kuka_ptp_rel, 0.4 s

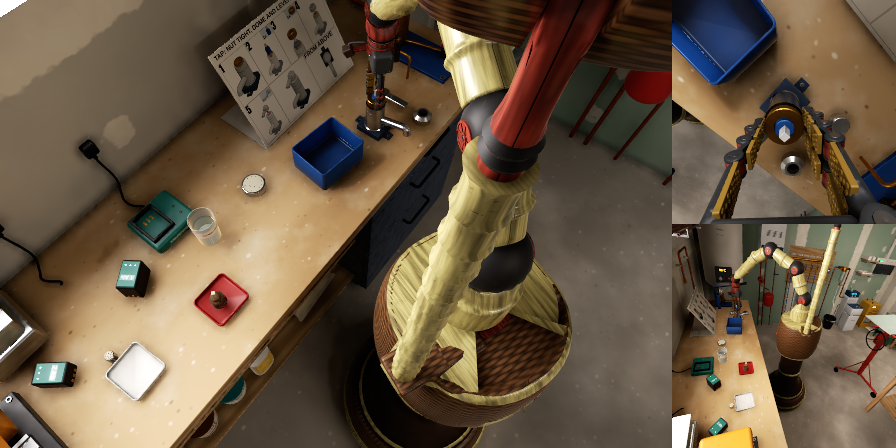R joints 16 27 32 79 1 43 96, 635 -167 1037, 0 1 -100, 93 -38 -1, 48. Torso joints 380. Base. Camera -136 375 2048, 42 -22 -88, -50 -87 -2

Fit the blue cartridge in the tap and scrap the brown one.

PTP_REL {A1 0.17, A2 0.18, A3 -0.12, A4 0.05, A5 0.37, A6 -0.22, A7 47.07}
GRIP(59.9)
